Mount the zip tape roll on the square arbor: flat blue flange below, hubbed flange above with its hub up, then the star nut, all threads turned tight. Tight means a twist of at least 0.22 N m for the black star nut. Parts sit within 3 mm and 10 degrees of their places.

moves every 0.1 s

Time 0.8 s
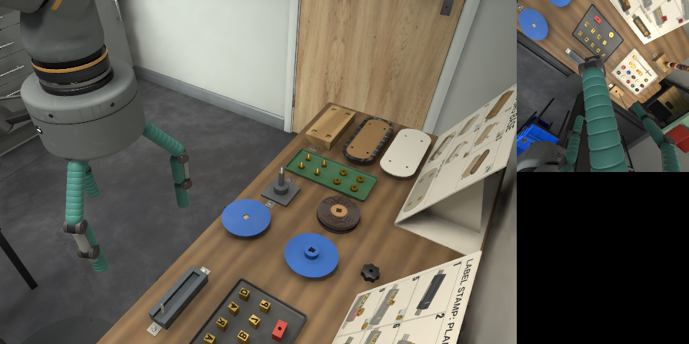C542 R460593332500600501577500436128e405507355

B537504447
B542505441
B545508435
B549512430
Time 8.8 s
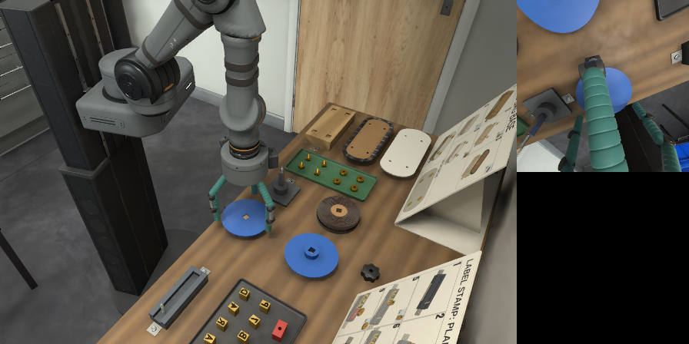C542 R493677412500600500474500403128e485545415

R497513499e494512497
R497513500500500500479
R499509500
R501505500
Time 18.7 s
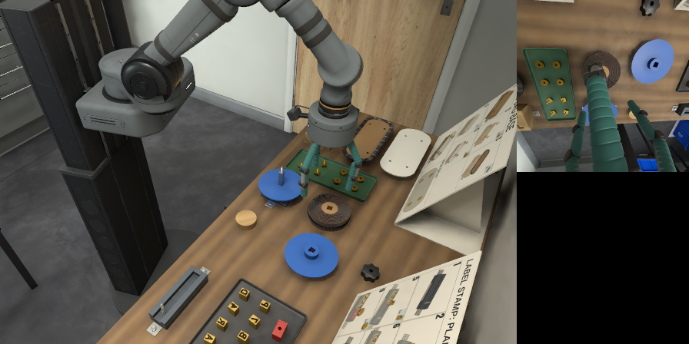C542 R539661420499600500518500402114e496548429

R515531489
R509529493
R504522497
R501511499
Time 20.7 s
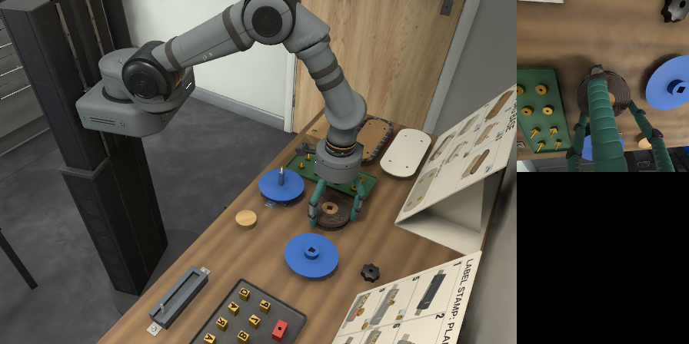C542 R544681417500600500518500402103e506562426

R500477500
R498463500500502501500
R495454502500505501500
R487453508500505500500
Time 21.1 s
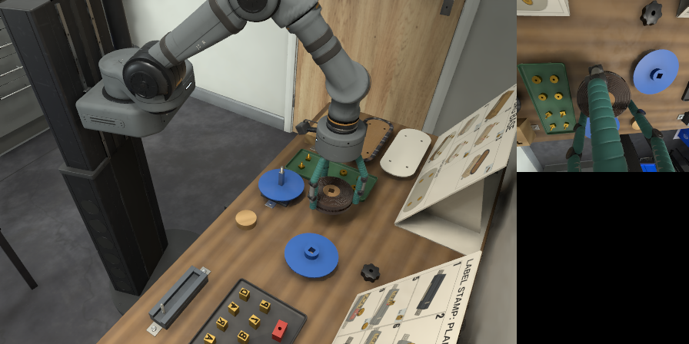C542 R543664418501600500514499401103e500552427

R477458516500505501500
R467469523500505501500
R460481528501505501500
R457492530501505501500
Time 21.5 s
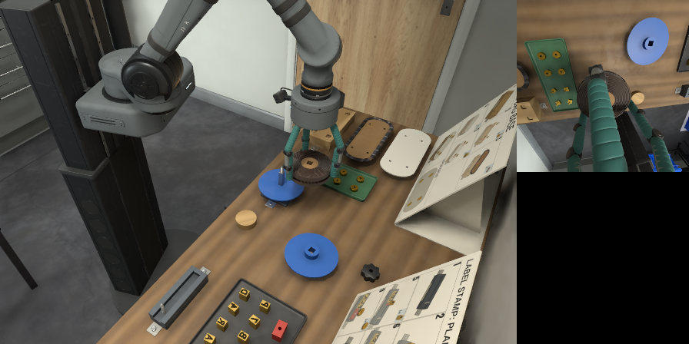C542 R528652428502600499507499400103e486538433

R458499529501506501500
R466505523501506502500
R477509516501505502500
R489510509
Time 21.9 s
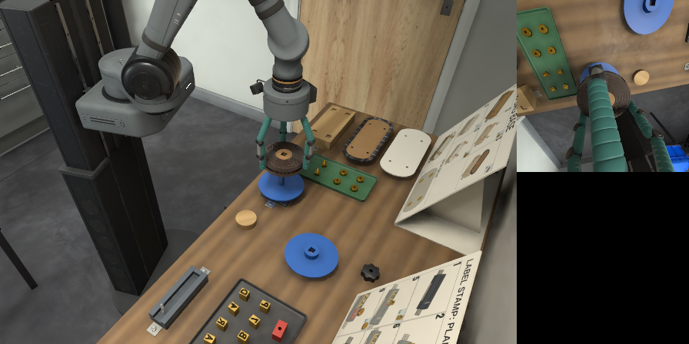C542 R515654437500600500499500400103e478534438

R496509503
R499505501500500500500
hold
R500500500
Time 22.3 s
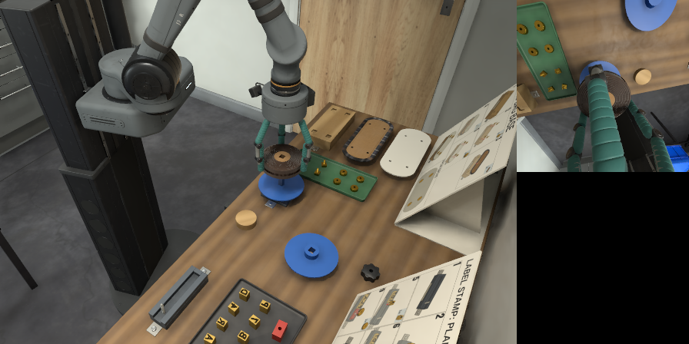C542 R514656437500600500499500400103e479534438

hold
hold
R500504500
R501509501
R501512501e507508498
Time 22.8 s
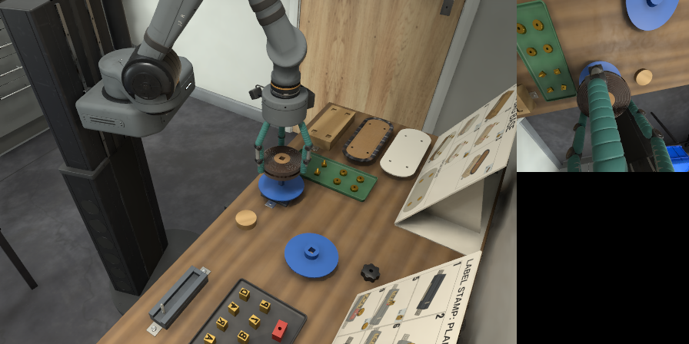C542 R514659437500600500499500400103e481535438

R501513500
R499515499
R500516500
R501520501
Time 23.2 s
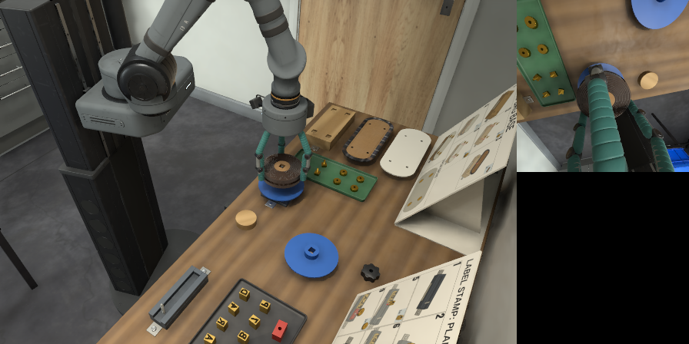C542 R515665437500600500499500400103e485539438

R500521500
R500517500
R500511500
hold
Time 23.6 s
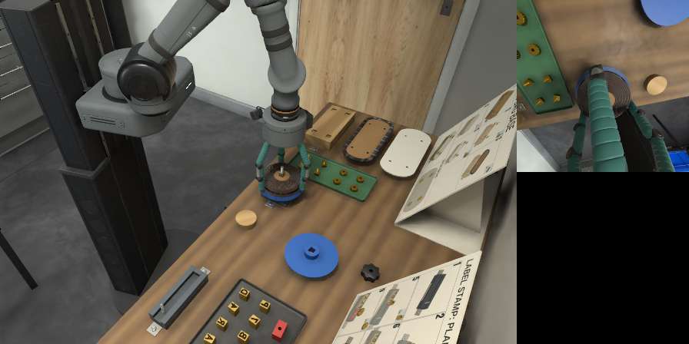C542 R515673437500600500499500400103e491544438

R500501500
hold
hold
R500501500500500500512
hold
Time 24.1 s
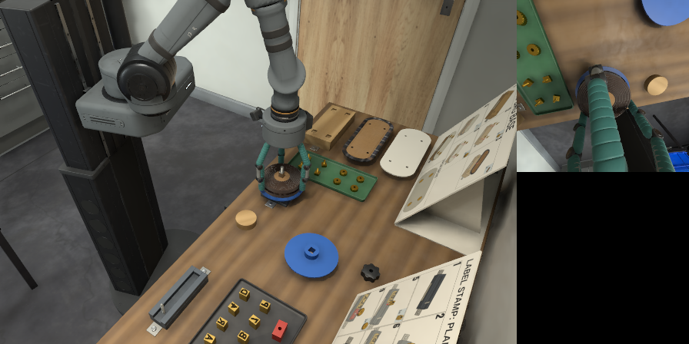C542 R515673437500600500499500400103e491544438

hold
hold
hold
hold
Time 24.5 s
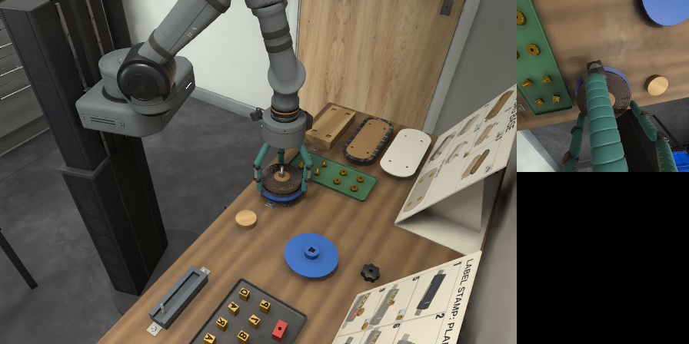C542 R515673437500600500499500400115e491544438

R500493500500500500506
R500482500
R501473492500500500512
R505469479
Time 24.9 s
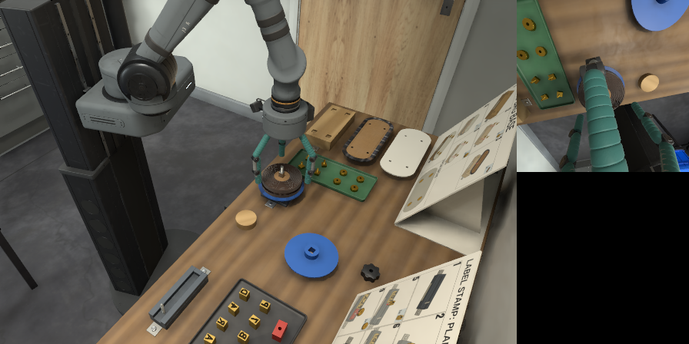C542 R515664435501600500499500400128e486540437

R509476465
R512488454
R513498449500501501500
R514500448
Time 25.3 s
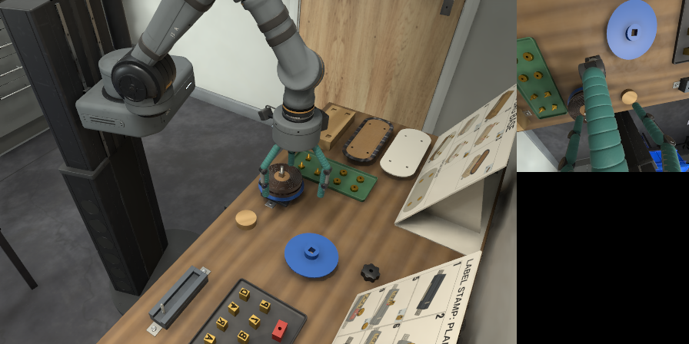C542 R521660415500600501498501400128e483540427

R514500448
R513501449
R512505452
R512511456
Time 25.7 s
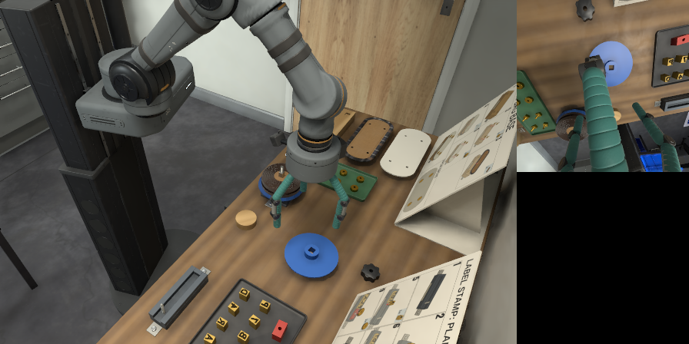C542 R526661394500600501498501400128e486547414

R510519464
R507527474
R505529485
R503526494
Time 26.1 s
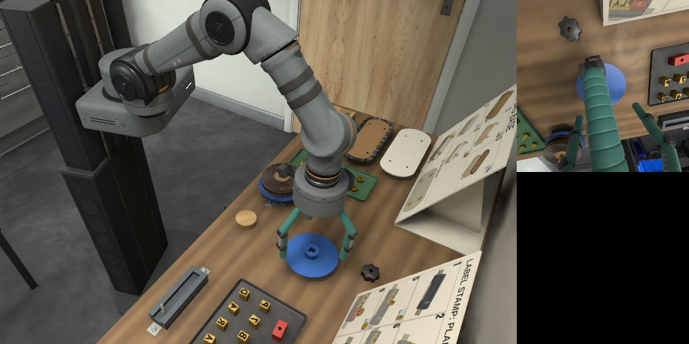C542 R529672384499600501498501400128e491557406

R502518499
R501508500
hold
hold
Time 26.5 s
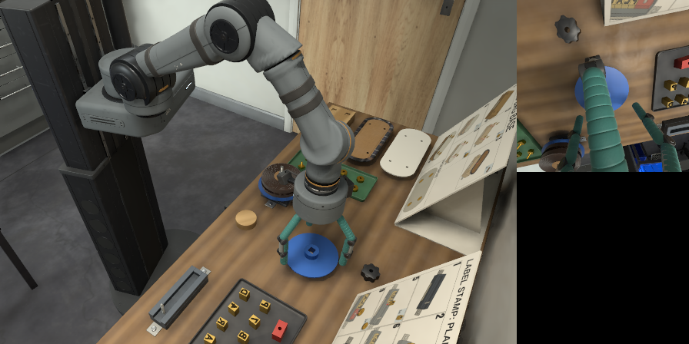C542 R529676384500600500498500400128e493560405

R500504501
R500509502
R501512501
R501512500
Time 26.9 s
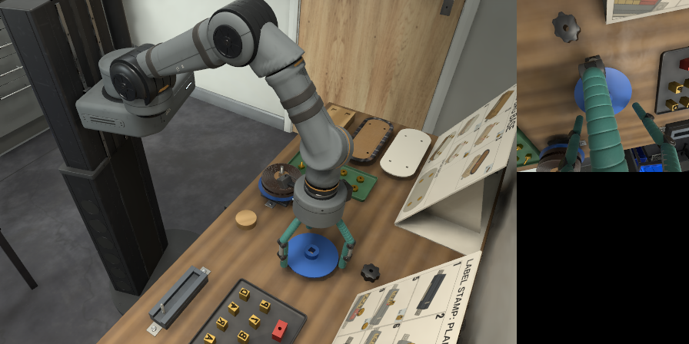C542 R529680384500600500498500400128e494562405

R500511500
R500509500500500500479
R500506500
R501503500
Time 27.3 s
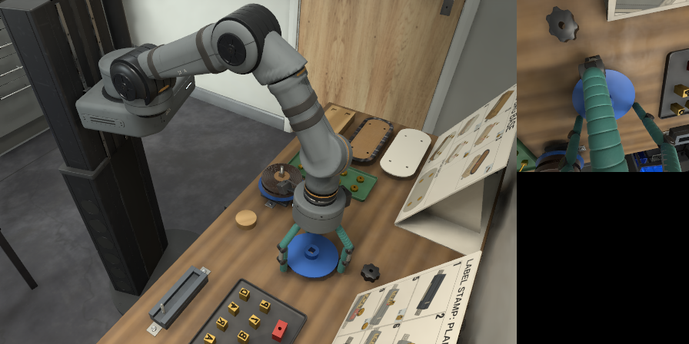C542 R529683384500600500498500400128e496564404

hold
hold
hold
hold
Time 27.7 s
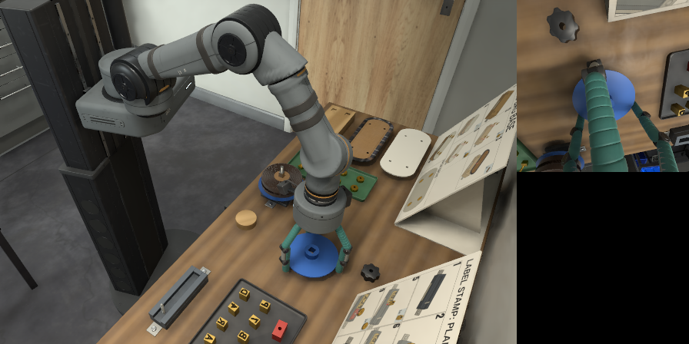C542 R530683384500600500498500400118e496565404

hold
hold
R499491500
R499480501
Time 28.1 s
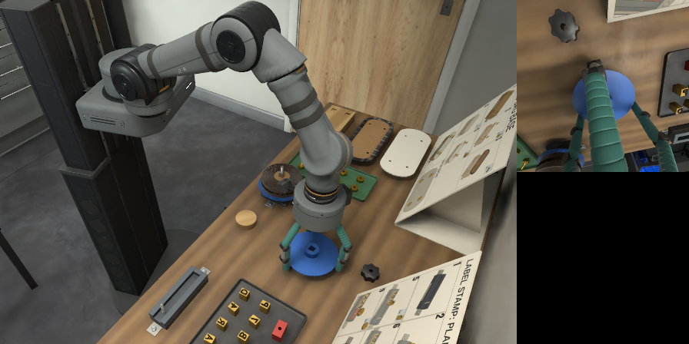C542 R530680384500600500498500400117e495563404

R499467503500498500500
R497460508500497500500
R494461520500497500500
R491468532500497501500
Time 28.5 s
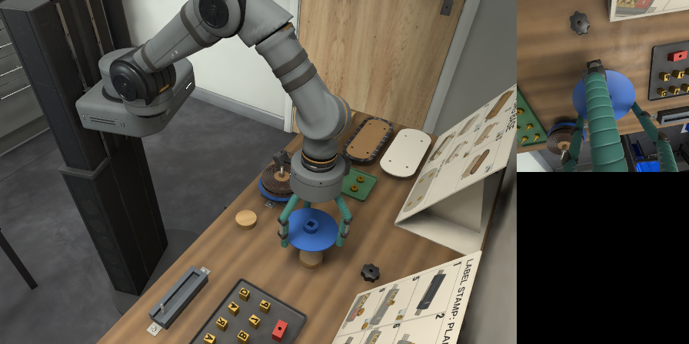C542 R528664390501600499502499400117e489552410

R489477541501497501500
R488484546501497501500
R487490547501497501500e488484525
R486494549501497501500
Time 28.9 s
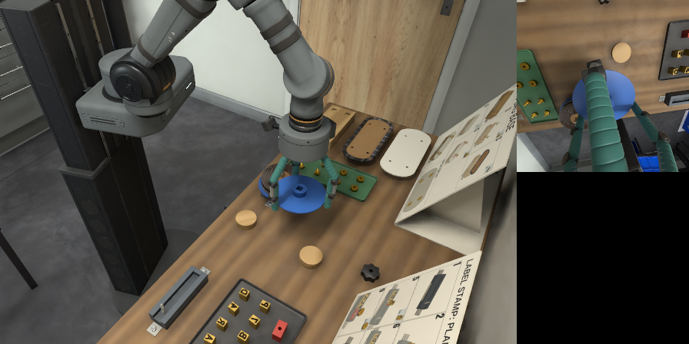C542 R522658410501600499507499400117e483541421

R486496549501497501500
R487498549501497501500
R488501547501497501500
R489503542501497500500
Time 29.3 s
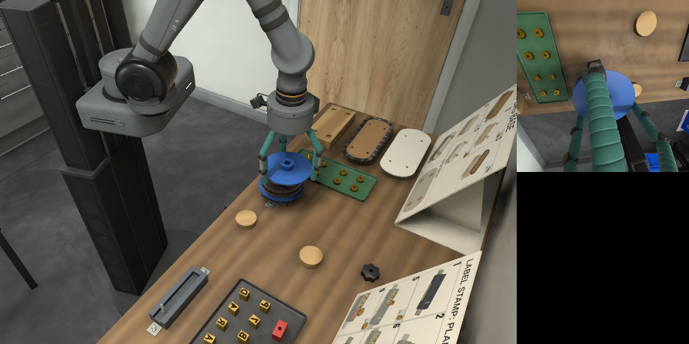C542 R516657431500600499511499401117e480536433

R492508530501497500500
R495512517
R498512507501499501500
R500509502
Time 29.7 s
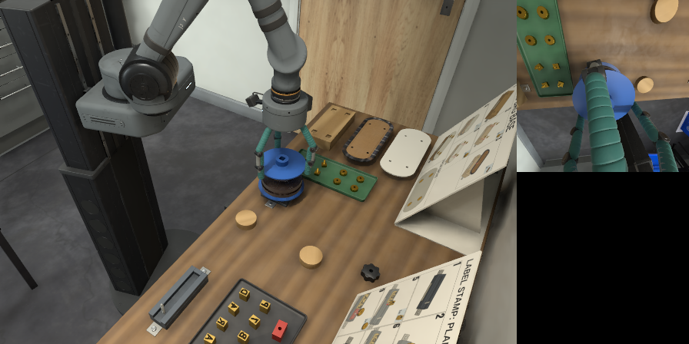C542 R515662437500600500514500401117e483537438

hold
hold
hold
hold
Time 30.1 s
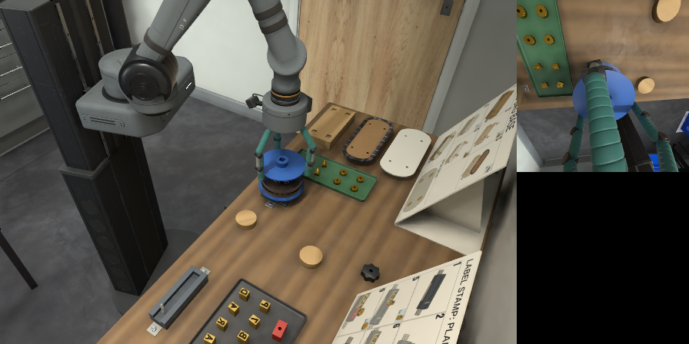C542 R514662437500600500514500401117e483538438

R500505499500499500500
R501509499
R501511500
R501511500
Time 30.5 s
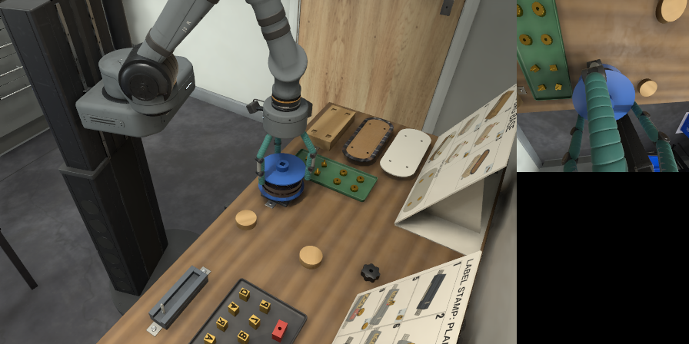C542 R515666437500600500515500401117e486540437

R499512500
R499512500
R500511500
R500508500
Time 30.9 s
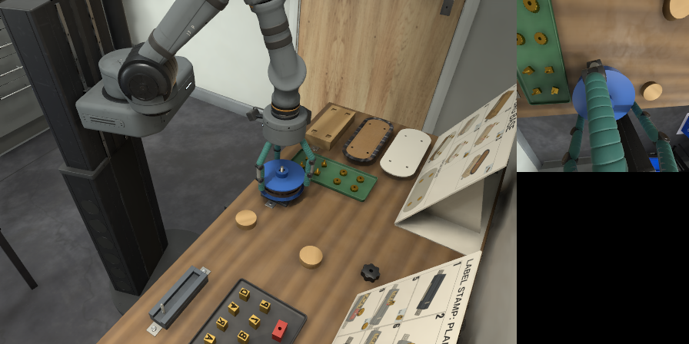C542 R515671437500600500515500401117e490543437

R500504500
hold
hold
R500501500500500500511
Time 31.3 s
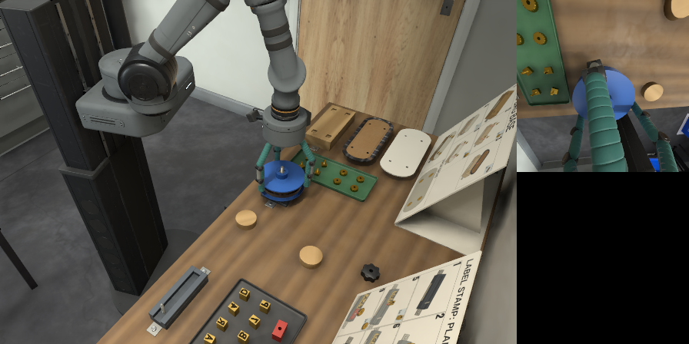C542 R515672437500600500515500401117e491544437

hold
hold
hold
hold
hold
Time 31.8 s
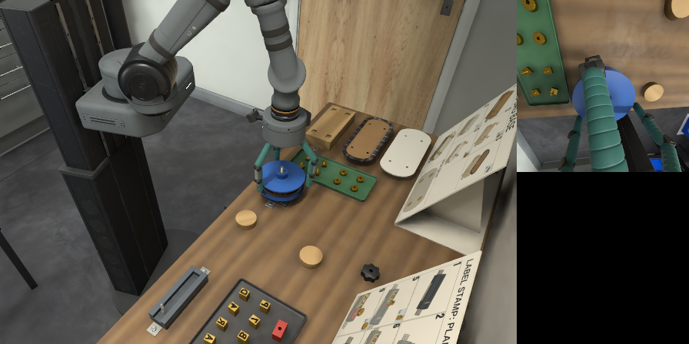C542 R515672437500600500515500401128e491544437

R500494500
R500483500
R504473495500496500494
R510469486500488500500
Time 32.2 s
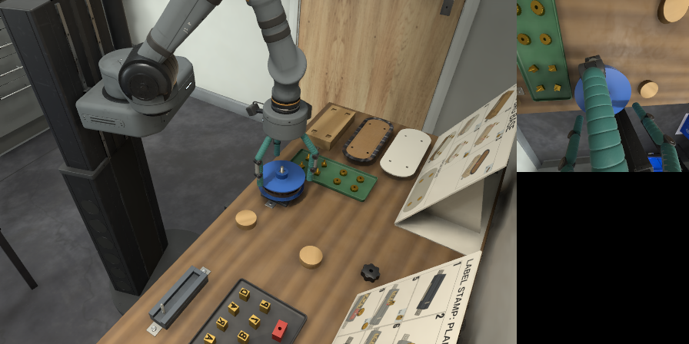C542 R515667437500600500515500401128e486540437

R517475475500483500484
R523488466500482500500
R527497461500482501486
R528500460499482501500
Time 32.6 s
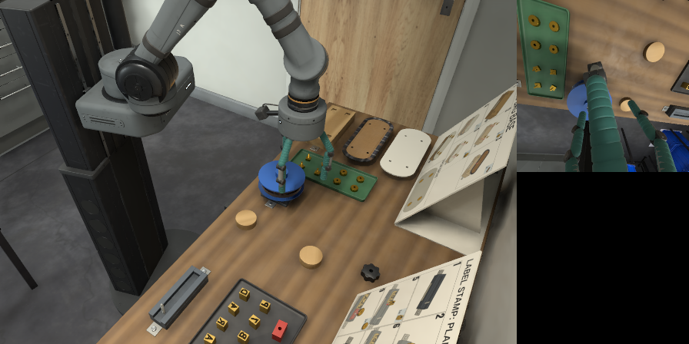C542 R525658423500600501542501409109e486540430

R528500461499483500482
R528500462499483499500
R528500461499482499485
R528500461499482499500
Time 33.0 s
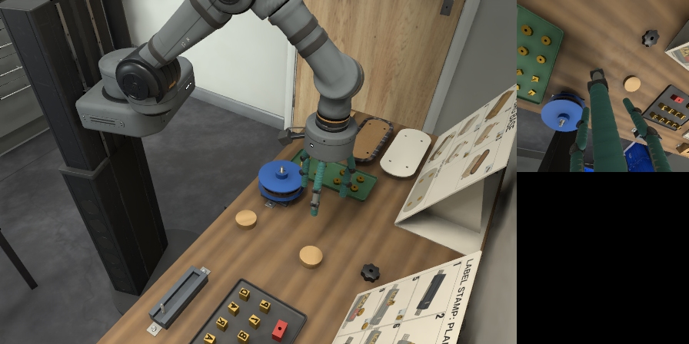C542 R537658406499600500565501424087e493548421

R528500461499482498483
R527500462499482498500
R526501463498482499484
R526503464498482499500
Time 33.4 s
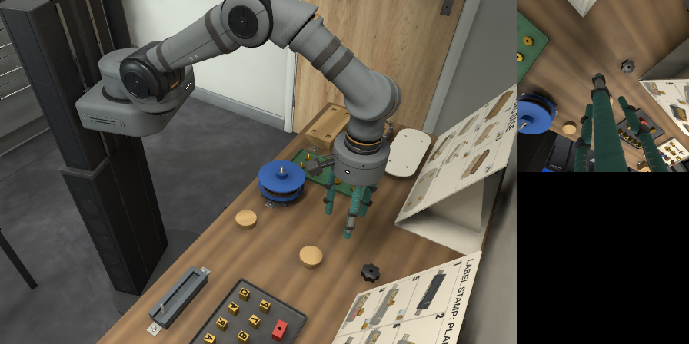C542 R549659390500600500584500445065e500559413

R526508467498482498489
R524513469499482498500
R519519474499483499492
R514525481498483499500
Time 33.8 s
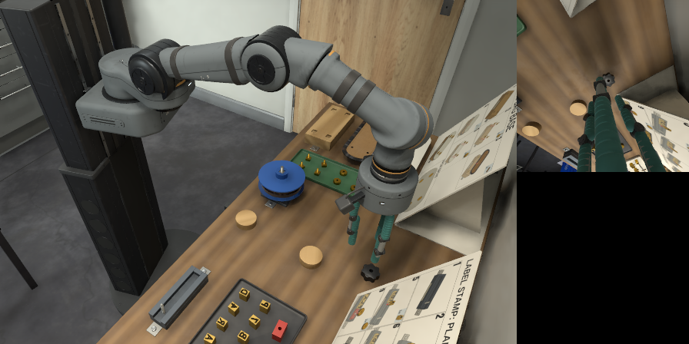C542 R558664377501600500595499469050e508577407

R509526489498486499500
R505523495499493499500
R503516498
R502507499
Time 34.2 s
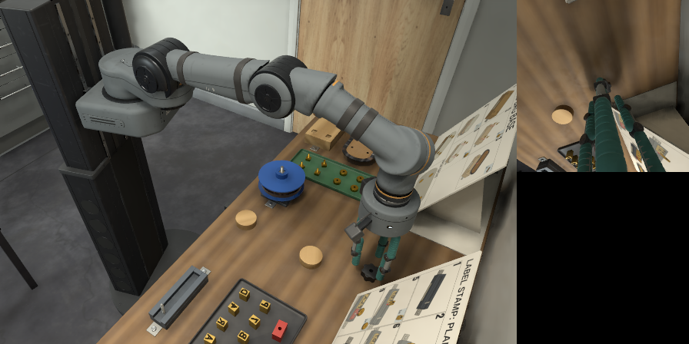C542 R560674374502600499598498482050e510587405

hold
hold
hold
R502507500
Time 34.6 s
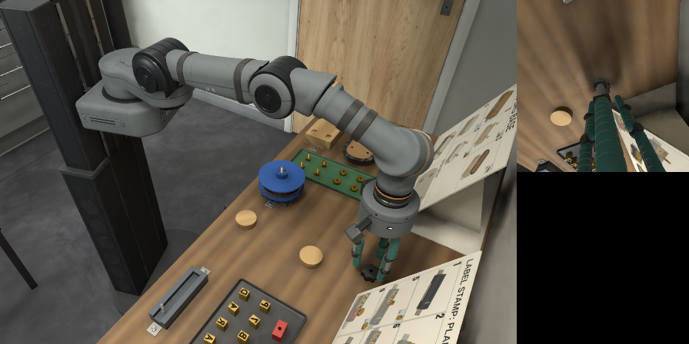C542 R561674374502600499598497482050e510587405

R503513500
R502516500
R501514500500500500474
R500509500
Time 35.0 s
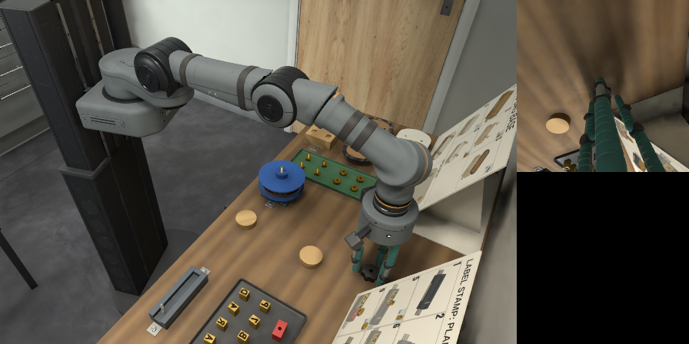C542 R561680374502600499598498482049e511593406

R501504499
hold
R500501500
hold
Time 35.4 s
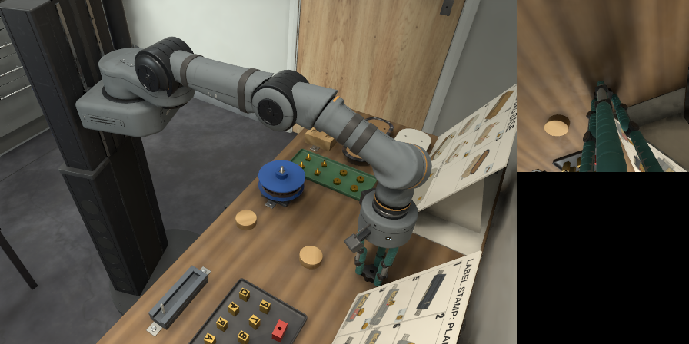C542 R561681374502600499598498482035e511594406

hold
R500491500
R499480500500499500500
R498466501500496500500
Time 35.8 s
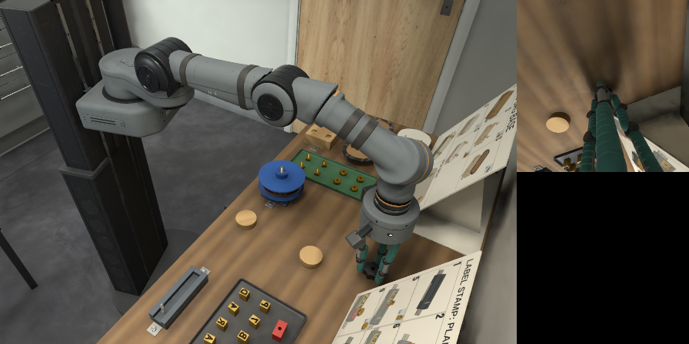C542 R562677374502600499598497482035e511590406

R496458505500494500500
R491459514500492501500
R483467523500492501500
R476474532500492501500e477450513
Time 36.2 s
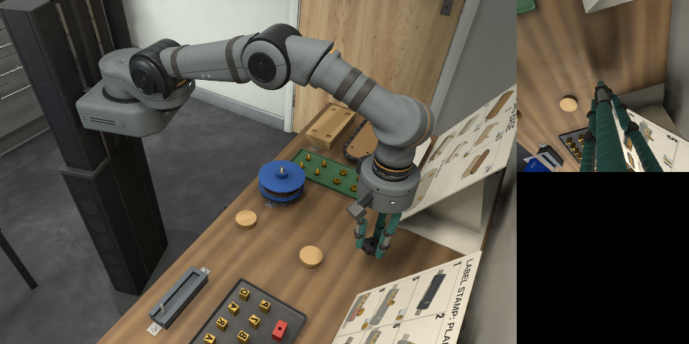C542 R558661379503600498600497493035e506571409

R472481537501492502500
R470486540502492502500
R470491541502492502500
R470493542501492502500
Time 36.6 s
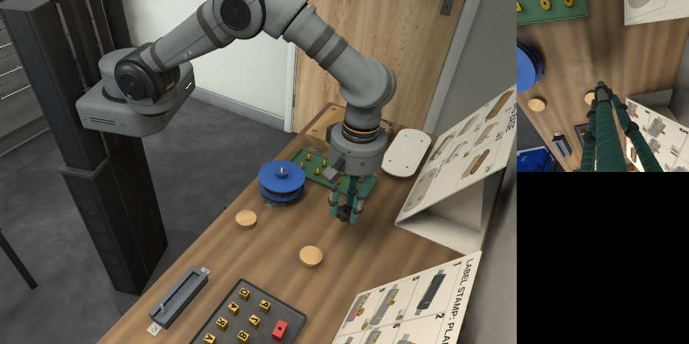C542 R545654396502600499600498505035e494553416

R470495542501492502500
R470496541501492502500
R470498541502492502500
R470499541501492501500
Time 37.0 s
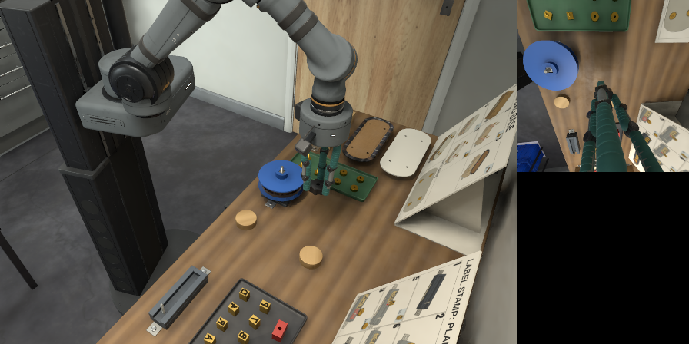C542 R532652414501600499598499517035e485542425

R470499542501492501500
R470500541501492501500
R472502538501491501500
R478505530501491501500
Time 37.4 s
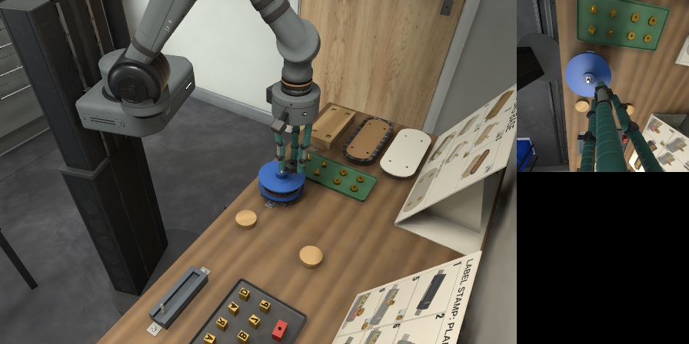C542 R518652432501600499595499530035e476536434

R486508521501492501500
R493510511501495501500
R498509504
R500506500
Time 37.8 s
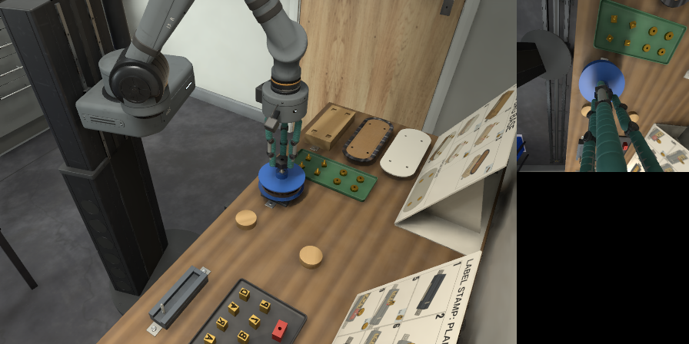C542 R514655437500600500593500537035e477536436

hold
hold
hold
R500501501
